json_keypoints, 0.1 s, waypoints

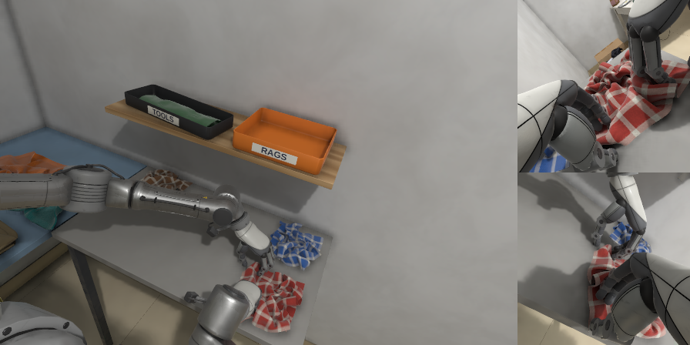R 460 -232 16, 3 0 -100, 100 -9 3, 29, tips 15 28 133, 24 73 135, 7 74 135, -12 73 131. L 608 -207 17, 0 -3 -100, 0 100 -3, 36, tips 14 -25 134, 25 -77 135, 6 -77 135, -11 -77 131. Base. Camera 62 -352 752, 78 25 -57, 38 -91 13
{"right": {"points": [456.2, -231.9, 136.1, 435.4, -229.5, 15.4, 483.8, -233.7, 16.8], "thumb": [15.0, 28.5, 133.5], "index": [24.4, 73.1, 135.3], "middle": [6.8, 73.5, 135.0], "ring": [-11.6, 72.8, 131.4]}, "left": {"points": [607.8, -203.8, 136.5, 607.6, -179.3, 15.7, 607.6, -235.2, 17.3], "thumb": [14.3, -24.7, 134.0], "index": [24.9, -76.9, 135.4], "middle": [6.3, -76.9, 135.2], "ring": [-11.4, -77.5, 131.4]}, "base": [0.0, 0.0, 0.000]}

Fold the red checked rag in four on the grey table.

{"right": {"points": [457.2, -231.6, 133.3, 442.5, -230.5, 12.9, 477.8, -233.6, 13.8], "thumb": [15.0, 38.1, 131.4], "index": [24.4, 67.4, 133.7], "middle": [6.8, 70.6, 133.9], "ring": [-11.6, 68.4, 131.3]}, "left": {"points": [608.0, -204.2, 135.4, 607.7, -179.4, 14.7, 608.1, -235.3, 16.2], "thumb": [14.6, -24.0, 134.2], "index": [24.8, -76.5, 135.4], "middle": [6.3, -76.5, 135.7]}, "base": [0.0, 0.4, 0.001]}
